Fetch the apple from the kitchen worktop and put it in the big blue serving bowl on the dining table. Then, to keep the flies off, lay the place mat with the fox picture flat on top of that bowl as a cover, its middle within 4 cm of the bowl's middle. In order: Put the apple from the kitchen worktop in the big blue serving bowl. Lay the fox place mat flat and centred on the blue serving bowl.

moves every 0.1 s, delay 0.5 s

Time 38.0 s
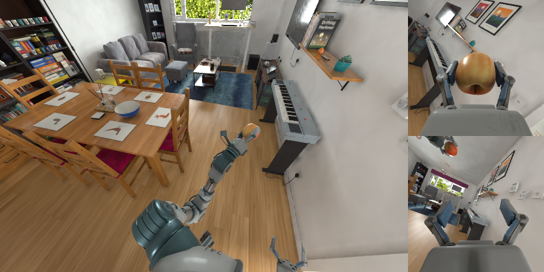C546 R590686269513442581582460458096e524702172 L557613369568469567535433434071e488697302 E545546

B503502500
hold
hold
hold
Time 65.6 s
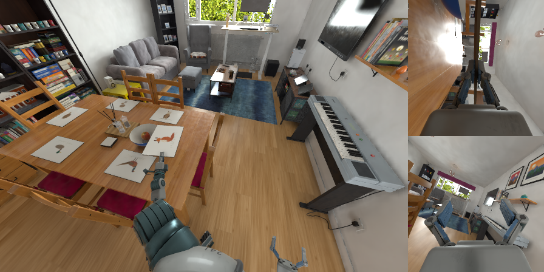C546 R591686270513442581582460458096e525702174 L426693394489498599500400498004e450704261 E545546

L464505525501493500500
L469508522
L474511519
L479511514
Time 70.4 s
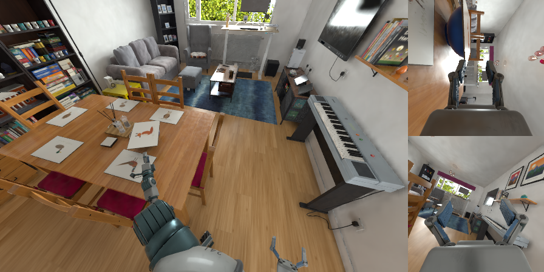C546 R591686270513442581582460458096e525702174 L399697392465498594501400498043e454706269 E545546

hold
hold
hold
hold
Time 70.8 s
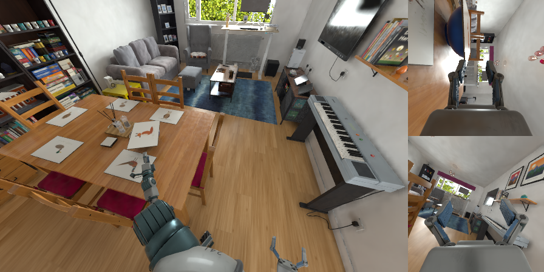C546 R591686270513442581582460458096e525702174 L399697392465498594501400498043e454706269 E545546

hold
hold
hold
hold
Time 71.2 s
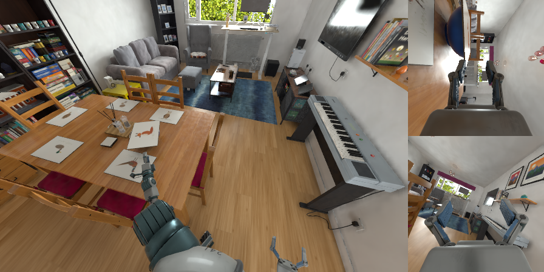C546 R591686270513442581582460458096e525702174 L399697392465498594501400498043e454706269 E545546

done
